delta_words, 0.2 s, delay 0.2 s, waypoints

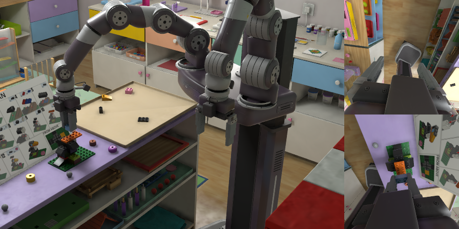R -375 872 1608, 1 100 1, -80 0 60, 30. L 135 703 1249, 0 100 0, -76 0 65, 94. Base. Camera 1777, 1 45 89, 100 -1 0

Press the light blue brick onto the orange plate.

R left 5 down 17 near 10 tipnear 1 ccw 1 close 11 L away 1 tipaway 0 B500500501
